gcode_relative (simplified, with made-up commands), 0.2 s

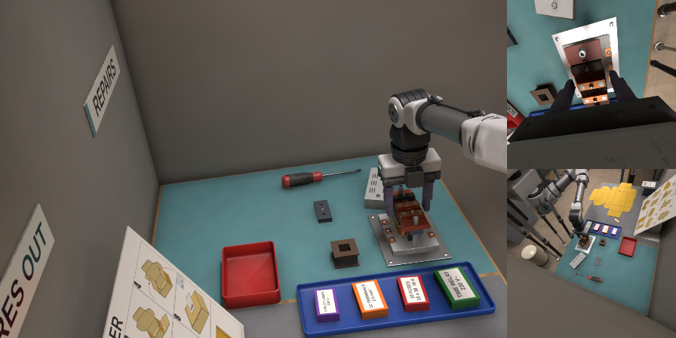R 566 -80 80, 0 0 -100, -100 0 0, 64. Base. Camera 846 821 785, 2 -85 -53, -99 6 -13

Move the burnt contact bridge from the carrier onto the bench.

G91 G1 X0.0 Y-0.1 Z15.4
